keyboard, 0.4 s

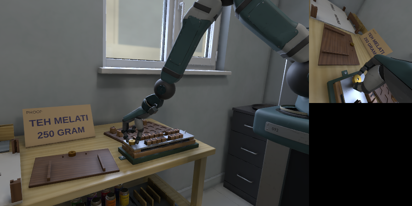R -71 297 731, 0 100 0, -93 0 37, 12, tips 12 28 125, 17 64 125, 6 45 70. Base. Camera 365, 1 20 98, 100 -5 0

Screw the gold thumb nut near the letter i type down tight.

> z7 thumb -8 -17 3 index 2 16 3
